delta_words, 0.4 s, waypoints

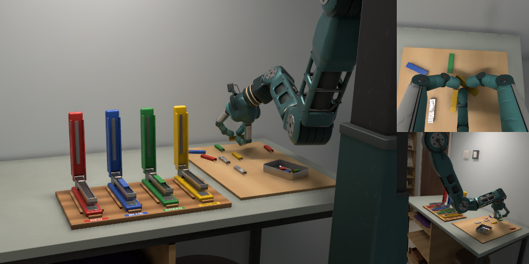R 122 418 1560, -14 87 47, 98 17 -3, 14, tips 0 -14 135, 13 8 137, -14 8 137. Base. Camera 473, 1 25 97, 100 -3 0

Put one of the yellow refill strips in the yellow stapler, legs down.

R left 19 up 10 near 38 tipaway 21 ccw 27 tipright 26 close 3t500500500i498499499m502499499 B500500500
